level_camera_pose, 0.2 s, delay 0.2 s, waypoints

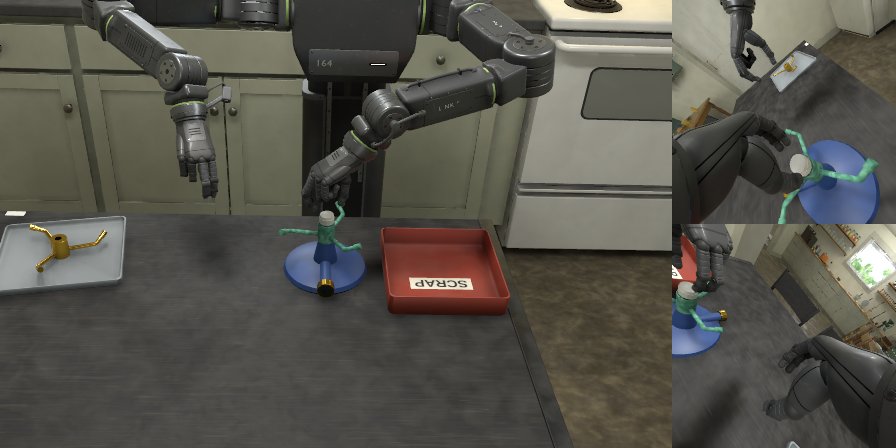R -213 670 1105, 0 100 0, 33 0 -94, 46, tips 13 10 104, 20 68 105, 5 69 105, -8 34 55, -17 33 50. L 9 703 1110, 0 100 0, 97 -1 25, 38, tips 12 -14 104, 20 -64 105, 5 -65 105, -8 -33 56, -18 -33 51. Base. Camera 1608, 2 56 83, 100 -4 0
R447667526500600500533500406046t500500500i500500500m500500500r500500500l500500500 L502676527500600500597499525038t500500500i500500500m500500500r500500500l500500500 B500500500

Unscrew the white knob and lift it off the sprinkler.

Ri500499500m500501500r500500501l499500500 L502681527499600500597501525037t501500500r500500499
